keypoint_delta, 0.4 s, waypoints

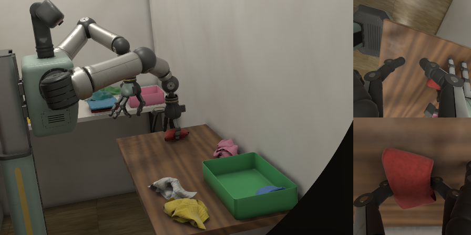R -69 669 2059, 0 100 0, -29 0 96, 37, tips 0 -32 144, 23 92 138, 0 23 144, -23 94 137. L -249 569 2121, -1 100 0, 89 1 46, 25, tips 0 22 145, 23 -102 129, 0 -20 146, -23 -100 131. Base. Camera 686, -3 27 96, 100 9 0

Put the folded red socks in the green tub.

R500503500504500485493499519t500495501i500511491m500512503r500505495 L500500500496500499504500503t500500500i500500500m500499500r500497497 B500500500
